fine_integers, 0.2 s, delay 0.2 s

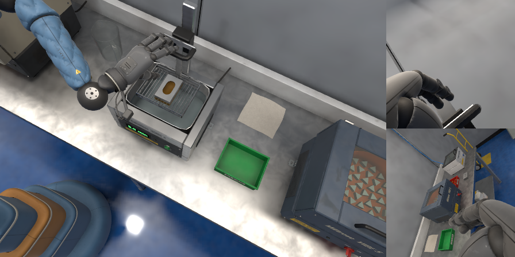R 460 -113 670, -22 95 -21, 93 13 -35, 96, tips 17 -13 122, 29 106 124, 6 107 125, -18 107 121. L 395 681 405, 25 78 -58, -22 -54 -81, 89, tips 17 6 124, 28 -99 125, 6 -100 125, -17 -100 121. Camera 629 304 969, -10 38 -92, 89 45 8
46049,-11274,67005,-13903,-11991,-6976,9600,1685,-1269,12194,2905,10594,12350,560,10698,12462,-1797,10677,12109,39490,68137,40533,-21588,3845,-1510,8926,1696,614,12392,2840,-9946,12495,560,-9976,12502,-1737,-10021,12118

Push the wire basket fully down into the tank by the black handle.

46048,-11245,67006,-13895,-11996,-6985,9600,1682,-1267,12195,2905,10593,12351,560,10697,12462,-1797,10676,12109,39502,70531,37079,-21606,3522,-1756,8928,1709,587,12394,2844,-9939,12499,560,-9996,12501,-1744,-9989,12112
